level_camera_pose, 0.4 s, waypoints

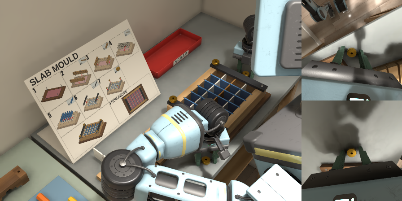R 344 959 1116, 0 100 -1, 87 0 -50, 42. L 148 959 707, 1 100 0, -99 1 -16, 42. Base. Camera 971, -2 70 71, 100 2 0
R586740529500600499587500450042 L537740427501600500401501484042 B500500500

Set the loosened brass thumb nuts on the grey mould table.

R586736529 L537736427501600500401501485042
